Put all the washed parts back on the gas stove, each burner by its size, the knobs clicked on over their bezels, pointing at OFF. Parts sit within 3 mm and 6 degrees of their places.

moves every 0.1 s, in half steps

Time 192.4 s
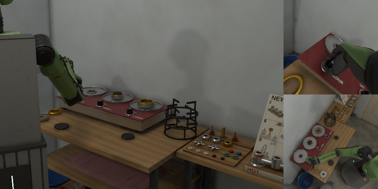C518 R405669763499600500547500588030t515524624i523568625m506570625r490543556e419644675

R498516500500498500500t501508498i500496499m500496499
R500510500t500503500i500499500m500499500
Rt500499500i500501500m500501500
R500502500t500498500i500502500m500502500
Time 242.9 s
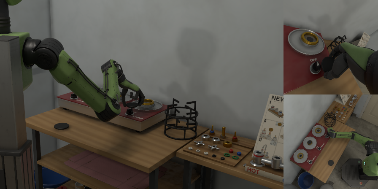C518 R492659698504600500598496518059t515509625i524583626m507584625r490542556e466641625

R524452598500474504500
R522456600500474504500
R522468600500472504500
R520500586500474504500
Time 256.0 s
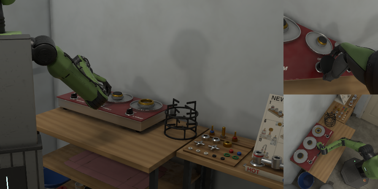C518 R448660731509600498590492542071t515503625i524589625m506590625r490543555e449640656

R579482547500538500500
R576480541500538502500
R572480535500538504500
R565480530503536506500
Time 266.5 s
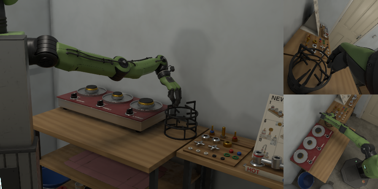C518 R543655683507599488551486415000t515541624i524556625m506555625r490541558e474606657

R500496500
Rr500501499
hold
hold
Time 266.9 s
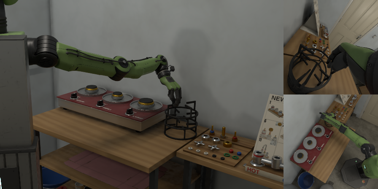C518 R543655683507599488551486415000t516541624i524556625m506555625r490542556e474606657

R498478500
R498458500500502500500
R500444498
R496440502
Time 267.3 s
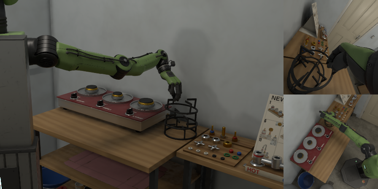C518 R543647683507599488550486415000t516541624i524556625m506554625r490542556e476604657

R487442515500492500500
R477452530498484502500
R470470543498474504500
R467488551496466504500
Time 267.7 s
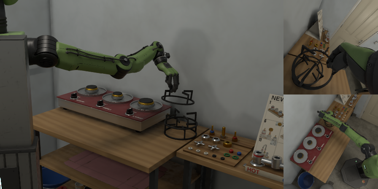C518 R539638690506599488562487422000t517541624i523556625m506554625r490542556e476603656

R461498556496462504500
R457502556496462502500
R451502557496462500500
R447504555498460498500
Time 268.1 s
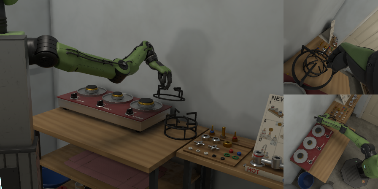C518 R530639702508599487581485443000t517541624i523556625m506554625r490542556e474608656

R441502556500460496500t507551459m497473481r499501499
R433502557502462496500
R423502558504462498500
R419504558508464499500
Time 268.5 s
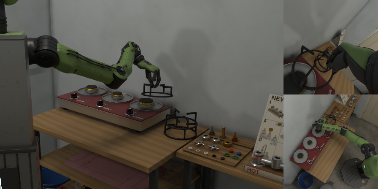C518 R516640714514599491593484468000t516541624i523556625m506554625r489543555e471615656

R425504554508466501500
R436502546508472501500
R457500534504478502500
R478500522502486502500
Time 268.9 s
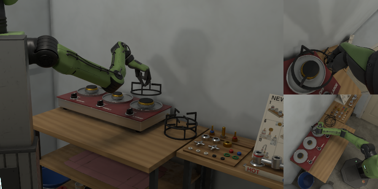C518 R505641723514599498598486485000t516541624i523556625m506554625r489543555e468620657

R491498511502492500500
R496498504502498500500
hold
hold
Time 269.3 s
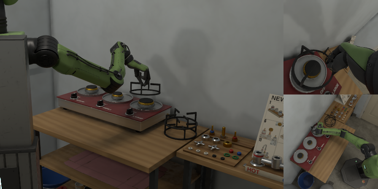C518 R504642724514599498598486487000t516541624i523556625m506554625r489543555e467620657

hold
hold
hold
R500498500
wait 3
B500500505
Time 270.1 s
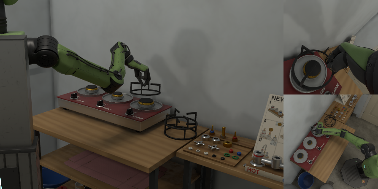C518 R504642724514599498598486487000t516541624i523556625m506554625r489543555e467620657

B500500519
R496496502t507551460i493470482m497474482 B500500538
B500500554
B500500560
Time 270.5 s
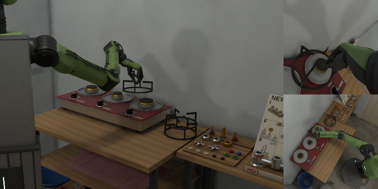C518 R491642736514599500599486496000t516541624i524556625m506554625r489543555e460620666

R496498500 B500500558
B500500546
B500500528
R502496498
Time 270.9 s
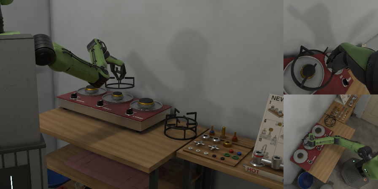C518 R470642752514599502599486510000t516541624i524556625m506554625r489543555e449621678

R504496498
hold
hold
hold
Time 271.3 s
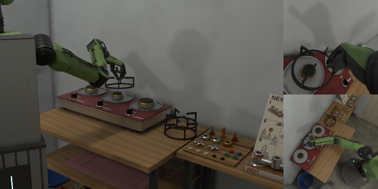C518 R470642751514599502599486510000t516541624i524556625m506554625r489543555e449620678

hold
R494508503500496500500
R492520505500494500500
R492528505500494500500
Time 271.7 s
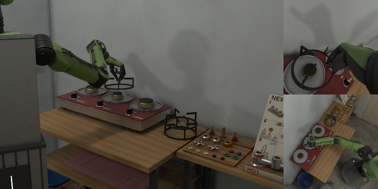C518 R470643752514599502598486511000t516541624i524556625m506554625r489543555e449621677

R494526503
R496516500
R498504500
hold
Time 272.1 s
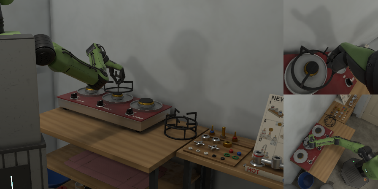C518 R469648752514599502598486513000t516541624i524556625m506554625r489543555e448623677

hold
hold
hold
hold
R496512502500494498500
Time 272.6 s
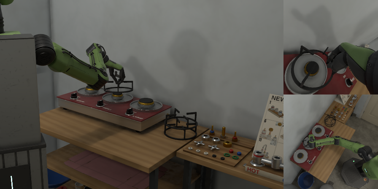C518 R469648752514599502598486514000t516541624i524556625m506554625r489543555e448623677

R494528505500488498500
R496548504500486498500
R498556502502488498500t506551461
R500552498
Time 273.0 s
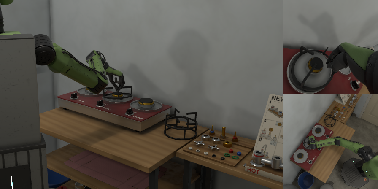C518 R469658753515599502596484522000t516541624i524556625m506554625r489543555e448627674

R500536496500498500500t503542474i494476488m498479488
R500518498t500516494i498492497m499492497
R498508498t500499500i500501500m500500499
Rt501498500i500502500m500501499
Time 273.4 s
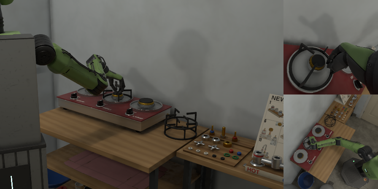C518 R469662752515599502596485523003t516539624i524557626m506556626r489543555e448628672

Rt500497499i500503500m500502499
Rt500497499i500504499m500503499
Rt500489500i500510500m500511500r500498504
Rt499491500i500507500m500509500r501497506
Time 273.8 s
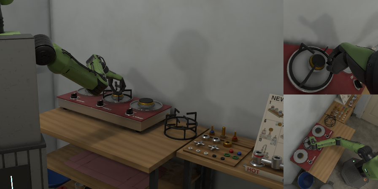C518 R469662752515599502596485523018t516531624i524565625m506564625r489542558e448628672

Ri499503500m500505500r501498507
Rt499499500r500499506
Rm500499500r500500504
R500496500
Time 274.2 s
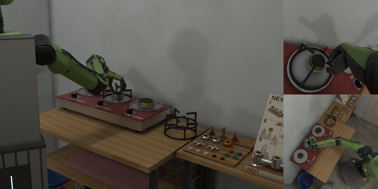C518 R469662752515599502596485523023t515528624i523566625m506566625r490540565e448628672

R500486500r500500501
R500474502500502500500r500500501
R500464500500504500500
R500460500500504500500
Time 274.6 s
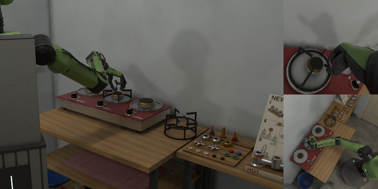C518 R469656753515599502597485521022t515528624i523566625m506565625r490540566e448627673

R500472498500504500500
hold
hold
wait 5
B500500498
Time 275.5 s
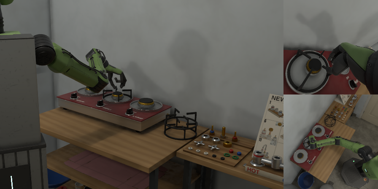C518 R469654752515599502597485519022t515528624i523566625m506565625r490540566e449626674

B500500490
B500500478
B500500465
R504500498 B500500454
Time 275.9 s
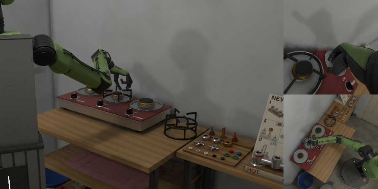C518 R477654747516599501598484514022t515528624i523566625m506565625r490540566e453626670

B500500445
B500500437
R500500500500500500500 B500500430
B500500424
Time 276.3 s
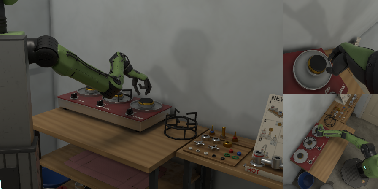C518 R507654721515599498599484494022t515528624i523566625m506565625r490540566e466626653

B500500420
R500500498 B500500418
B500500418
R500498498 B500500419
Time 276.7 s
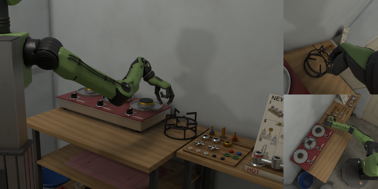C518 R532654689515599495595484474022t515528624i523566625m506565625r490540566e478626628

B500500423
B500500428
R498500500 B500500434
B500500442
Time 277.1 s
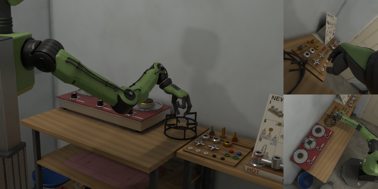C518 R550654648513599491586484452022t515528624i523566625m506565625r490540566e484626604

B500500451
R498498502 B500500462
B500500473
B500500485
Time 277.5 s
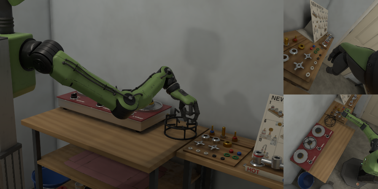C518 R555654629512599490581485444022t515528624i523566625m506565625r490540566e485626590

R498500502
hold
R498500502
hold
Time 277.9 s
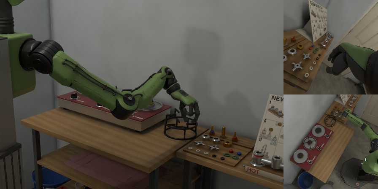C518 R555654629512599490581485443022t515528624i523566625m506565625r490540566e484626589

hold
hold
R499500510500494500500
R500502522500486500500
R499504536500478502500
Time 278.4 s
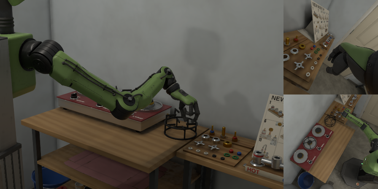C518 R555654630512599491583485446022t515528624i523566625m506565625r490540566e484626590

R498504546502472502500
R499504554502468500500
R500506560502466500500
R498508566502464502500
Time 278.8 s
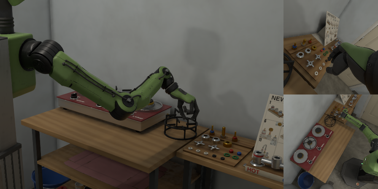C518 R555656641513599494593486467022t515528624i523566625m506565625r490540566e483628593

R499508570500464502500
R499508572500464500500
R499508574502464500500
R498508579502464500500
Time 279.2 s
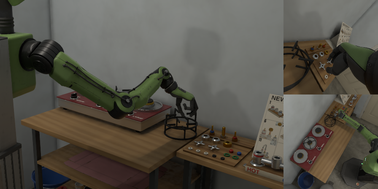C518 R555657656513599498599487492022t515528624i523566625m506565625r490540566e481630601

R496508583502464500500
R498508579502468500500
R499506570502472498500
R497506553502480498500
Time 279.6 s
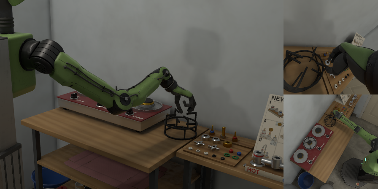C518 R555659672513599502598486515022t515528624i523566625m506565625r490540566e478630611

R498504536500486500500
R500502518
R499500508
hold
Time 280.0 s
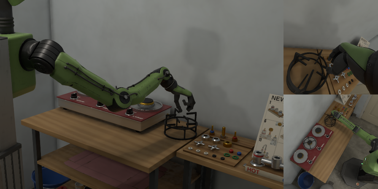C518 R555660677513599503597487521022t515528624i523566625m506565625r490540566e478629615

hold
hold
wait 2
R504518500500498500500
R506536499502496498500
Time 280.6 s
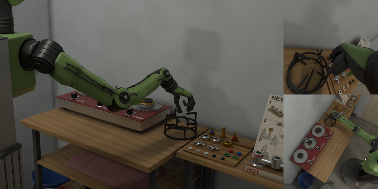C518 R555662677513599503597486522022t515528624i523566625m506565625r490540566e477629615

R504544502
R502536500500496500500t500503500i500497500m500497500
R500522500i500496500m500496500
R500510500t500503500i500496500m500496500
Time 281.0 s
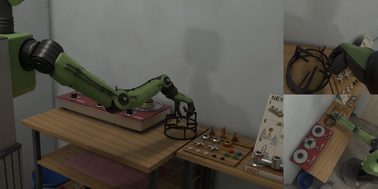C518 R556668677514599503596486524017t515531624i523563625m506562625r490540566e476631614

Rt500503500i500496500m500496500
Ri500496500m500496500
Rt500503500i500496500m500496500
Rt500503500i500496500m500496500
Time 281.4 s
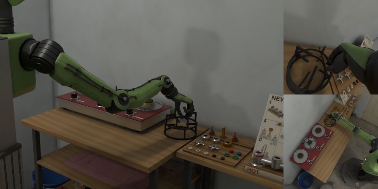C518 R556669677514599503596486524009t515534624i523558625m506557625r490540566e476631614

Ri500496500m500496500
Rt500503500i500496500m500498500
Rt500503500i500495500m500501500
Rt500499500i500498500m500499500
